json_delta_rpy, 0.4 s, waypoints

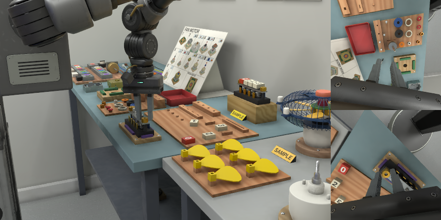R 338 -81 928, 0 0 -100, -86 51 0, 24. L 451 350 1073, 0 0 -100, -95 31 0, 24. Base. Camera 69 -1175 1274, 28 92 -28, 95 -30 -3

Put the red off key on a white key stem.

{"right": {"position": {"x": 24.7, "y": -21.0, "z": 48.3}, "rotation": {"roll": 0.0, "pitch": 0.0, "yaw": 9.0}, "grip": 0.38}, "left": {"position": {"x": -0.2, "y": -0.1, "z": 0.1}}}
